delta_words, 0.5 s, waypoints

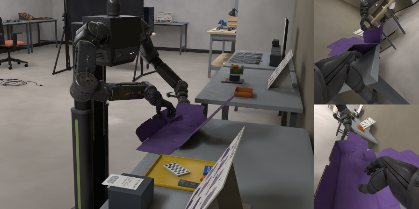R 48 546 1734, 8 98 19, 80 -17 58, 35, tips 13 16 104, 18 63 105, 4 64 105, -10 64 102, -23 67 92. L 153 635 2062, 3 91 -41, -7 41 91, 81, tips 13 31 89, 17 -110 90, 4 -111 90, -11 -111 87, -26 -106 69. Base. Camera 1458, 1 27 96, 100 -2 0

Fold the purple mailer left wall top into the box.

R left 71 up 5 away 41 tipaway 18 cw 33 tipright 2 close 1t500499500i500500501m500499501r500499500l500498500 L right 0t500500500i500500500m500500500r499500500l500500500 B500500500
